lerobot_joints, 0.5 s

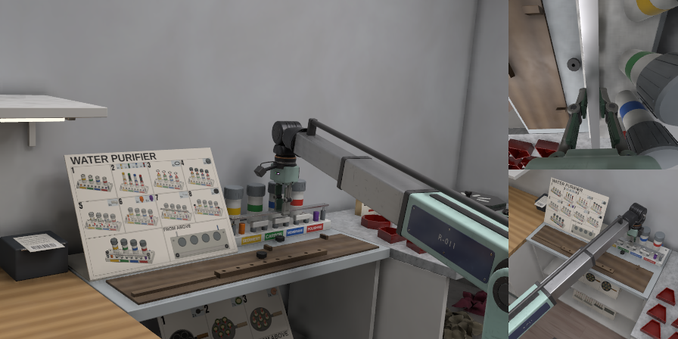R joints 14 99 223 223 0 -99 76, 919 -224 85, 0 0 -100, 100 0 0, 19. Torso joints 546. Base. Camera -327 943 495, 75 -64 -17, -64 -77 6
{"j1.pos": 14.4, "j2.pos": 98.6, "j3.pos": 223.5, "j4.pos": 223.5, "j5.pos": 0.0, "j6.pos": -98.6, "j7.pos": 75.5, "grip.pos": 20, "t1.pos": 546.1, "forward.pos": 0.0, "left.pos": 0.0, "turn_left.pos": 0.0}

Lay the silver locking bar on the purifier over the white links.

{"j1.pos": 14.4, "j2.pos": 97.8, "j3.pos": 222.5, "j4.pos": 222.5, "j5.pos": 0.0, "j6.pos": -97.7, "j7.pos": 75.5, "grip.pos": 0, "t1.pos": 546.1, "forward.pos": 0.1, "left.pos": 0.0, "turn_left.pos": 0.0}
